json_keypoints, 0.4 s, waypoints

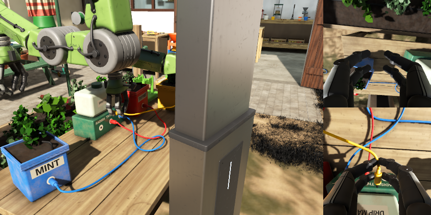R 355 -42 118, -3 -1 -100, -35 94 0, 0, tips 18 -4 146, 18 8 147, -18 15 146, -18 -12 145. L 518 288 269, -1 0 -100, 34 -94 0, 27, tips 18 22 146, 18 -22 147, -18 -21 146, -18 22 147. Base. Camera -420 568 542, 61 -69 -38, -75 -66 -1
{"right": {"points": [359.0, -40.3, 237.6, 358.5, -51.4, 117.7, 351.5, -32.7, 117.7], "thumb": [18.1, -4.2, 146.0], "index": [18.4, 8.4, 146.7], "middle": [-18.4, 15.1, 145.8], "ring": [-18.4, -11.9, 145.1]}, "left": {"points": [519.6, 287.9, 388.6, 526.0, 265.5, 268.6, 510.2, 309.9, 268.7], "thumb": [18.4, 21.6, 146.3], "index": [18.4, -21.5, 147.0], "middle": [-18.4, -21.3, 146.2], "ring": [-18.4, 21.8, 146.7]}, "base": [0.0, 0.0, 0.000]}

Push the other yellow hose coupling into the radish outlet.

{"right": {"points": [367.0, -2.4, 181.4, 367.0, -12.7, 61.4, 359.6, 5.9, 61.5], "thumb": [18.3, 22.4, 128.8], "index": [18.4, -30.5, 119.8], "middle": [-18.4, -21.3, 124.1], "ring": [-18.4, 22.4, 123.7]}, "left": {"points": [545.6, 192.1, 315.2, 553.9, 169.5, 195.3, 537.2, 213.8, 195.1], "middle": [-18.4, -21.4, 146.1], "ring": [-18.4, 21.2, 146.5]}, "base": [0.1, 0.4, 0.000]}
